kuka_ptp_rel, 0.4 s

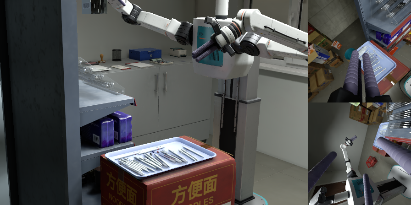R joints 126 68 86 92 131 85 -46, 567 -227 1418, 17 91 -37, 85 -33 -41, 116. L joints 139 94 62 118 82 62 -26, 607 385 1210, 74 -39 -55, -53 -84 -12, 15. Torso joints 761. Camera 1714 1500 1436, -61 -75 -25, -78 63 2

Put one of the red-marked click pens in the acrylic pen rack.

L: PTP_REL {A1 -5.81, A2 -7.55, A3 -6.94, A4 2.30, A5 -14.04, A6 -11.18, A7 18.00}
